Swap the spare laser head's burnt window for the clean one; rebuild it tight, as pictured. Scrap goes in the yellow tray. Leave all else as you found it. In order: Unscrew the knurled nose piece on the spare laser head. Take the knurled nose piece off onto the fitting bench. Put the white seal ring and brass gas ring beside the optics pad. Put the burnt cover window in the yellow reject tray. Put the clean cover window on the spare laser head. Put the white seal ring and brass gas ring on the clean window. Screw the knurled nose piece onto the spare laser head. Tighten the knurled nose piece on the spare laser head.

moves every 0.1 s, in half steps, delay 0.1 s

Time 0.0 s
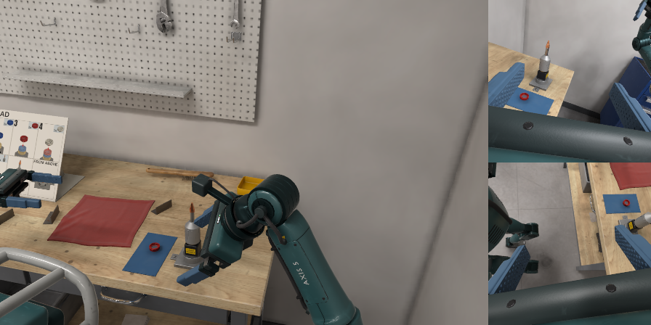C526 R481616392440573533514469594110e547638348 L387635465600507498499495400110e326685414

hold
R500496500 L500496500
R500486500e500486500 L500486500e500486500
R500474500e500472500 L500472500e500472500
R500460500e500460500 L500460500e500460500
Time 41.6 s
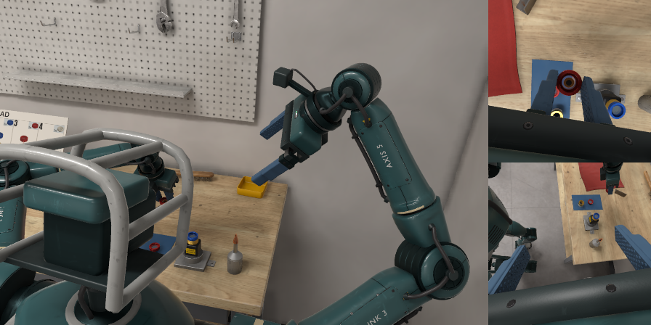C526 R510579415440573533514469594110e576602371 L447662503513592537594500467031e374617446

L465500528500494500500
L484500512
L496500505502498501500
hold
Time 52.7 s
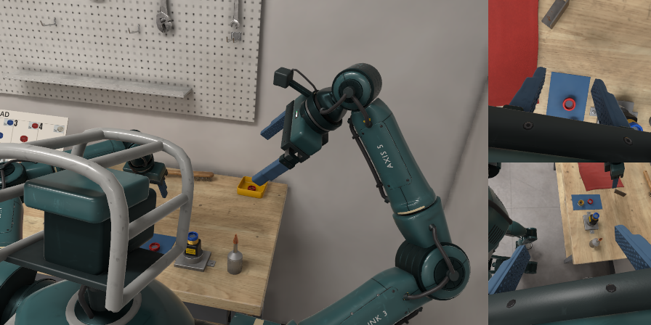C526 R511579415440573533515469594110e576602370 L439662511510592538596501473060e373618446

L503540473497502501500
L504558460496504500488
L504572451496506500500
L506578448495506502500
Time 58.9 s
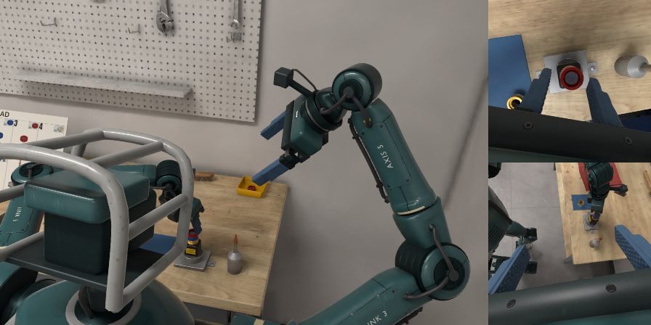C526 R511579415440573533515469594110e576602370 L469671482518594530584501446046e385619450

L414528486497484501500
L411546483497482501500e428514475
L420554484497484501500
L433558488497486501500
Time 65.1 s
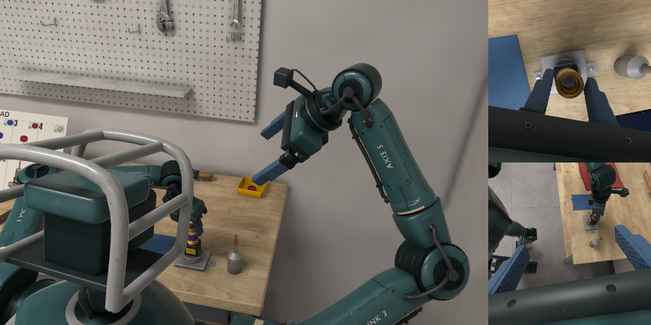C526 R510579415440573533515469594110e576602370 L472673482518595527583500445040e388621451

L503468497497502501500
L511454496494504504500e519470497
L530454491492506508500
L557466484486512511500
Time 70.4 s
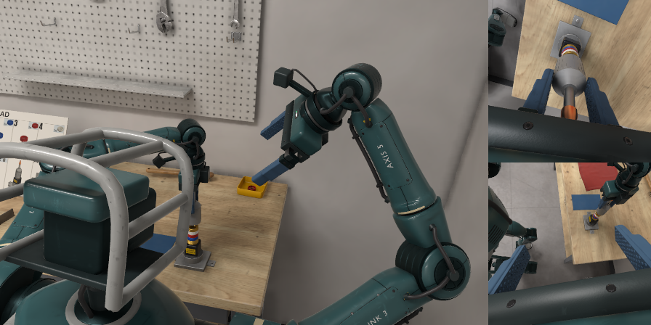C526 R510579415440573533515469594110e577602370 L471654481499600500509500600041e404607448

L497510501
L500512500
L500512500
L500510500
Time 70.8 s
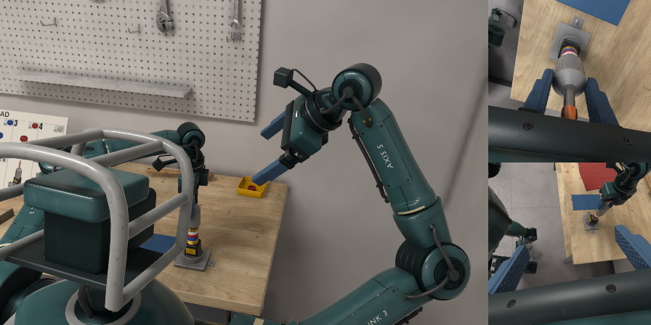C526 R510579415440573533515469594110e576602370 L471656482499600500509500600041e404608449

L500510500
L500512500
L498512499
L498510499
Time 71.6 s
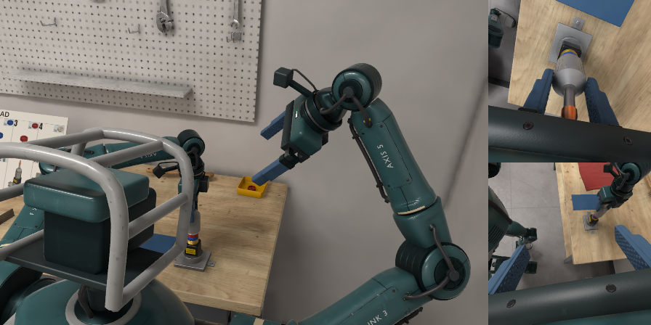C526 R510579415440573533515469594110e576602370 L471661482499600500509500600041e403610450

L501512498e501496498
L501510498e503496499
L501508498
L500510500
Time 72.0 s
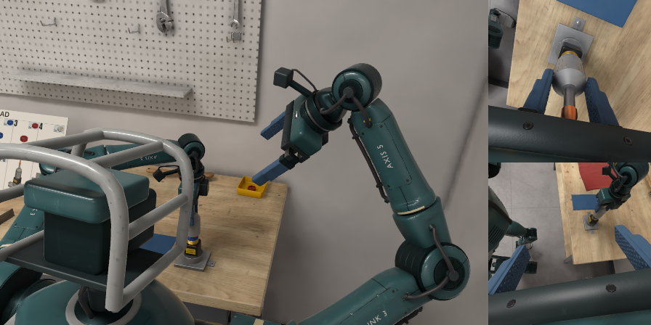C526 R511579415440573533515469594110e576602370 L471664481499600500509500600041e403610449

L499512502
L500512500
L501510498
L500510500
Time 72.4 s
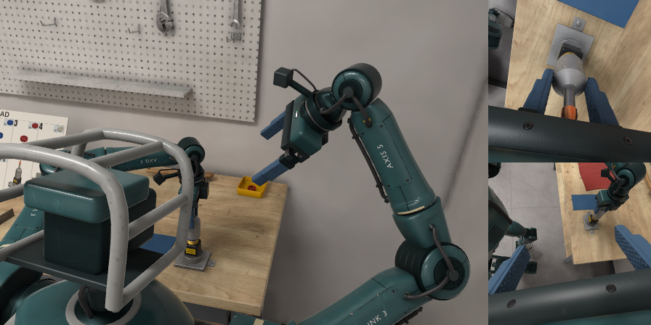C526 R510579415440573533515469594110e576602370 L471666481499600500509500600041e403612450

L500510500
L500512500
L500510500
L500500500
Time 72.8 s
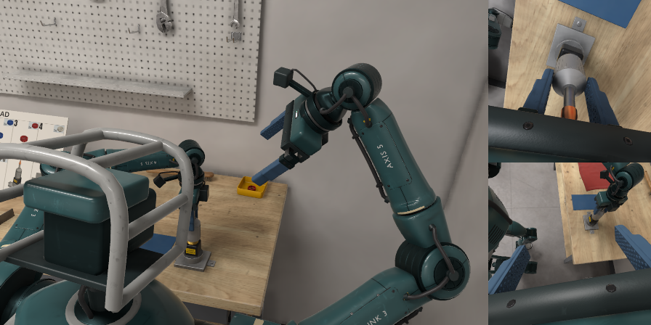C526 R510579415440573533515469594110e576602370 L471668481500600500509500600041e402612450

hold
hold
L500498500
hold
hold
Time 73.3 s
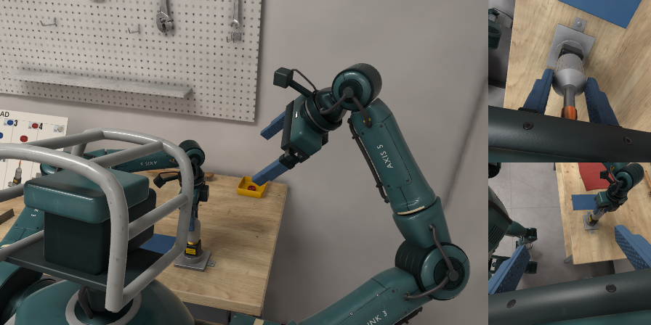C526 R510579415440573533515469594110e576602370 L471668481499600500509500600041e403613450

hold
L500502500
L500508500
L500512500
L500508500
L500500500
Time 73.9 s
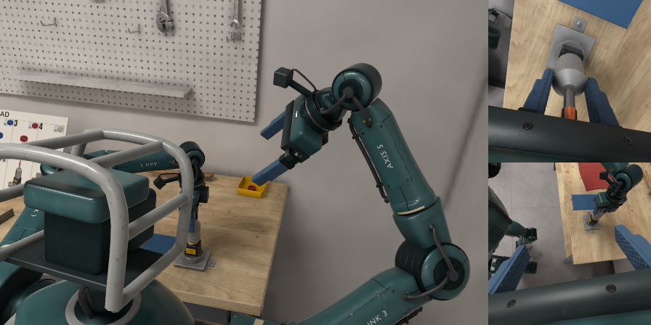C526 R510579415440573533514469594110e576602370 L471669481499600500509500600041e402613450

L502500501
hold
hold
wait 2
L502500501500524500500
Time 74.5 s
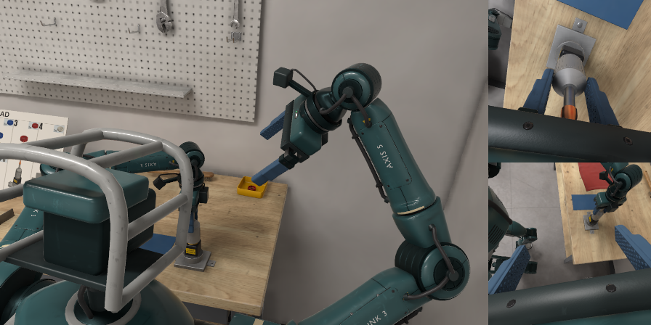C526 R510579415440573533514469594110e576602370 L471669481499600500509500600041e402613450

L501500503500550500500
L501500503500578500500
L503498503500600500500
L503498503500610500500
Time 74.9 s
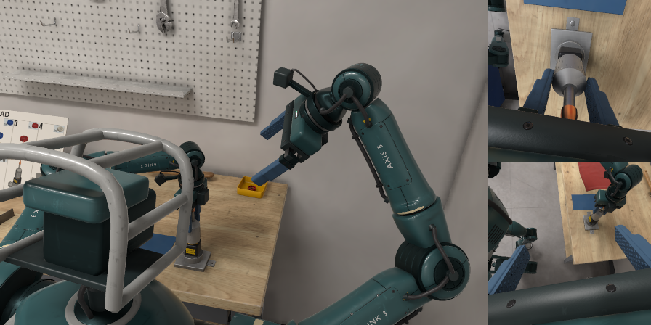C526 R510579415440573533515469594110e576602370 L471669481499600500541501591041e402614451

L503498503501612498500
L503498503501612498500
L503498503501614498500
L505498504501614498500
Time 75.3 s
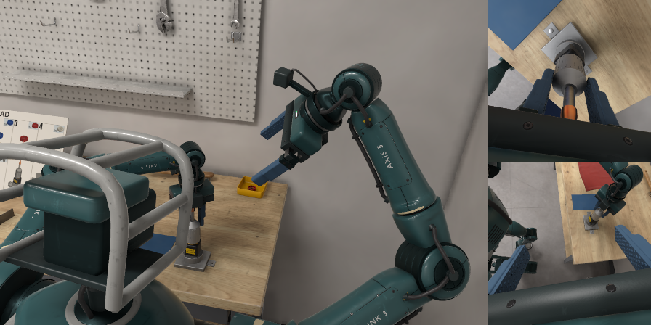C526 R510579415440573533515469594110e576602370 L471670482499600499594501533041e402617451

L505498504501614498500
L505498504501614498500
L505498502501614498500
L505498502501612498500
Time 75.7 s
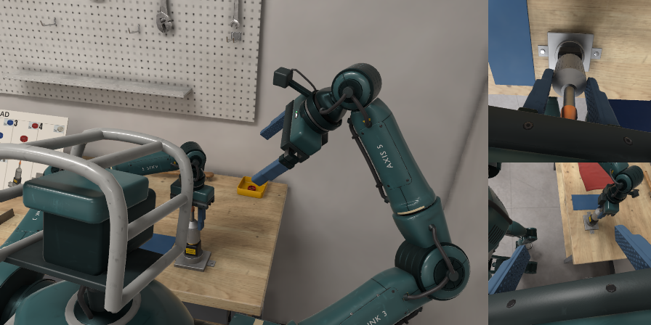C526 R510579414440573533514469594110e576602370 L471670482498600499588501453041e403619452

L505498502499614497500e498502499
L505498502499614497500
L505498502499614497500
L504498502499612497500
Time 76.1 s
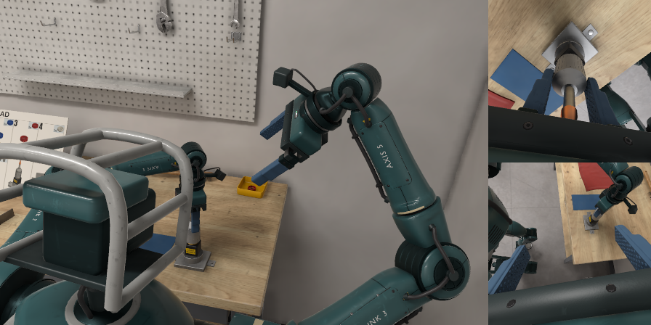C526 R510579414440573533514469594110e576602370 L471670481498600500525500403041e403620452

L504498500499614497500
L504498500499614497500
L504498500499614497500
L504498500498614499500
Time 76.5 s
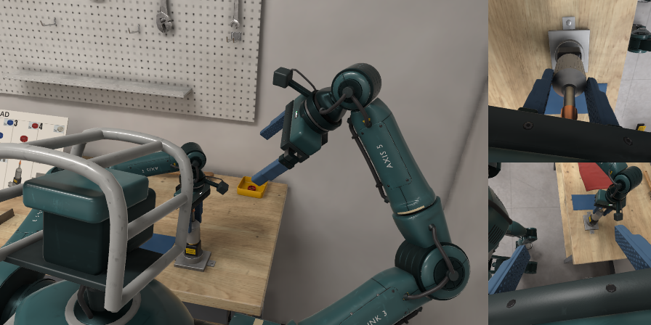C526 R510579415440573533514469594110e576602370 L471670481499600500446500416041e403621452

L502498501498614499500
L502498501498614499500
L502498501500614500500
L502498501500612500500
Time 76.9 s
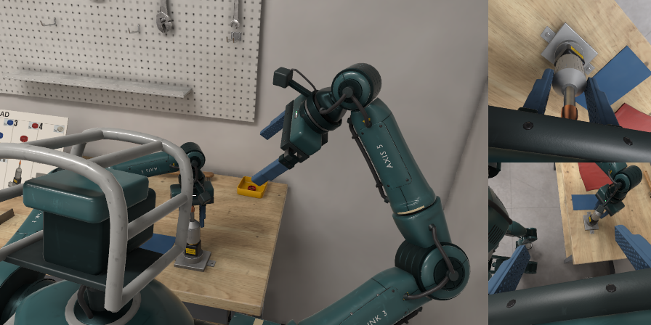C526 R510579415440573533515469594110e576602370 L471670481499600500401499483041e402623452

L502498501500608500500e501494498
L502498501501590498500
L502498501501564498510
L502498501500512500500
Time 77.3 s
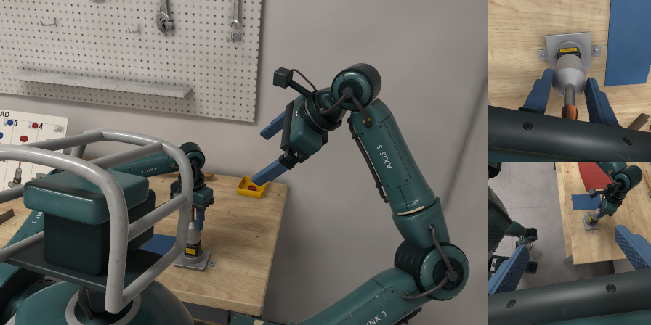C526 R510579415440573533514469594110e576602371 L471670481499600500416499555041e402623452

L502498501500462500500
L502500501500420500500
L500500500500392500500
L500500500500380500500
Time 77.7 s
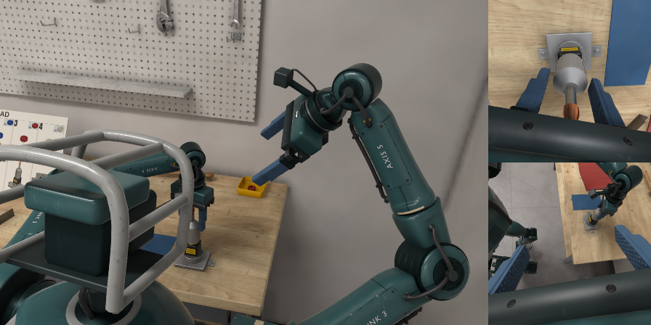C526 R510579415440573533515469594110e576602371 L471669481499600500407499538051e403623452

L500500500500378500500
L500500500500380500500
L500500500500380500500
L499500502500380500500
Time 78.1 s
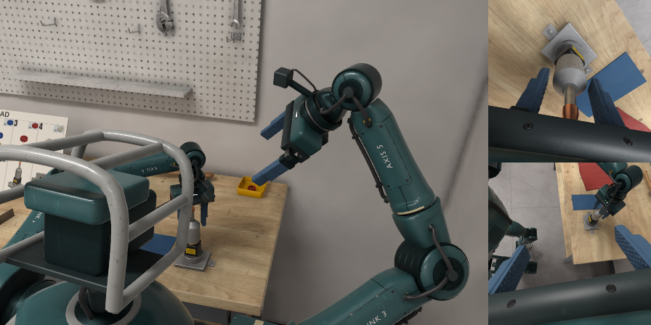C526 R510579415440573533515469594110e576602371 L471669481499600499412499452051e403622452

L499500502500378500500
L500500500500378500500
L500500500500380500500
L502500501500380500500
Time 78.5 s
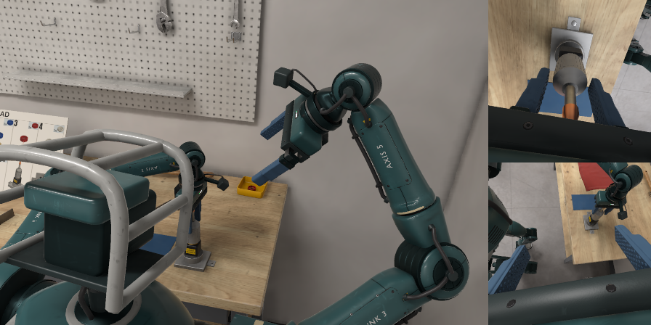C526 R510579415440573533515469594110e576602371 L471670481499600499482499402051e402621452

L502500501500378500500
L500500500499378502500e499488497
L500500500499378502500
L500500500500380500500
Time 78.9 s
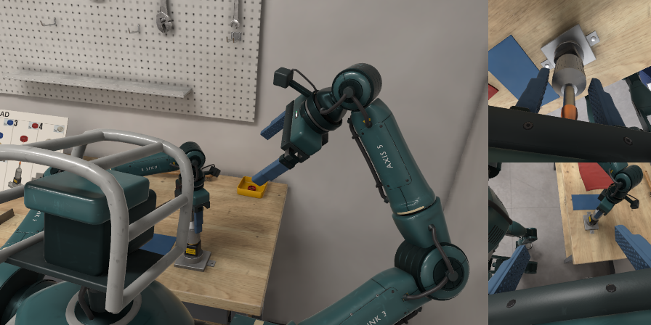C526 R510579415440573533515469594110e576602370 L471670481499600499566500424051e402619452

L500500500500380500500
L500498500500380500500
L502500501499378502500
L500500500499378502500
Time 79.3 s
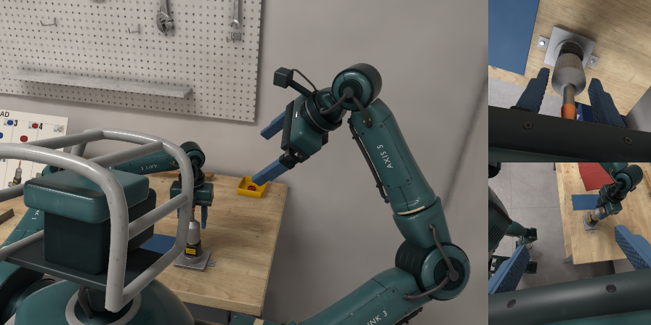C526 R510579415440573533515469594110e576602370 L471669481500600500600500503051e402618451

L500500500500378500500e502482496
L500500500500378500500
L500500500500384500500
L502500501499404502500
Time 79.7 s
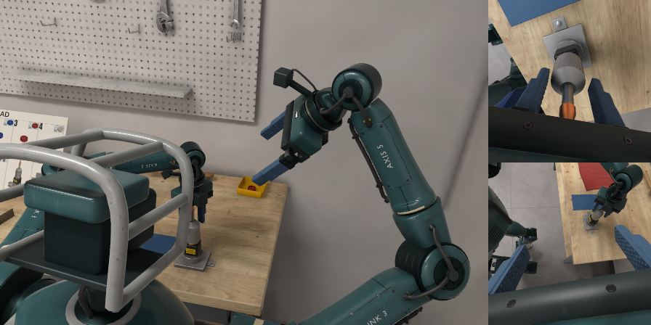C526 R510579415440573533515469594110e576602370 L471669481500600500560500580051e403615451

L500500500499430502500
L500500500500462500500
hold
hold
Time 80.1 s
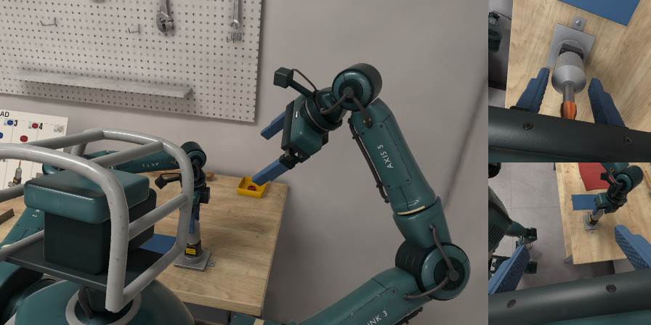C526 R511579415440573533515469594110e576602370 L472669482499600500511500599051e403613450

hold
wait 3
L499500497
hold
hold
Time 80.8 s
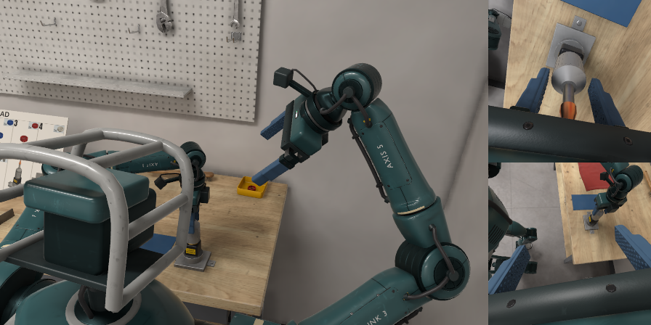C526 R510579415440573533515469594110e576602370 L471670481499600500510500599051e403613450

hold
L500500500500524500479
L500500500500554500500
L500502500500584500500
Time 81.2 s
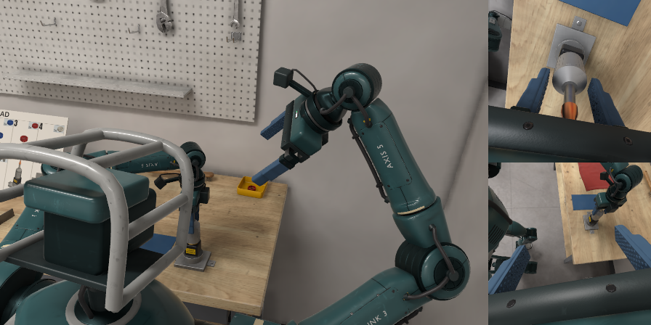C526 R510579415440573533515469594110e576602370 L471669481499600500517500599046e403613450

L499502502500606500500
L499502502500620500500
L501500503501622498500
L501500503501620498500
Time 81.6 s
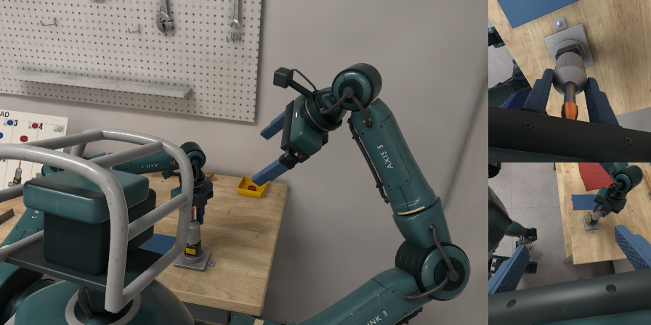C526 R510579414440573533515469594110e576602370 L471669481499600500578501562041e403616451

L501500503501620498500
L501500503501622498500
L503500503501622498500
L503500503501622498500
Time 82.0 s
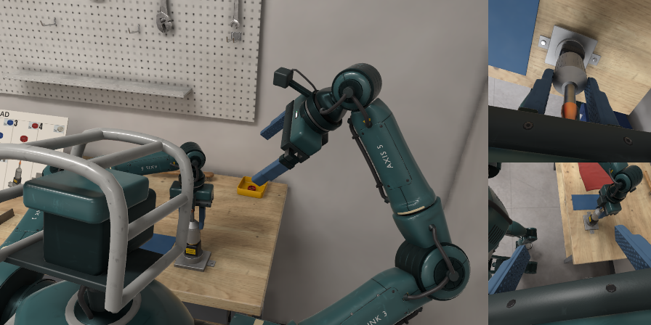C526 R510579415440573533515469594110e576602370 L471670481499600499598501478041e402618451

L503500503501620498500
L503500503499620497500e502500501
L504500502499622497500
L504500502499622497500
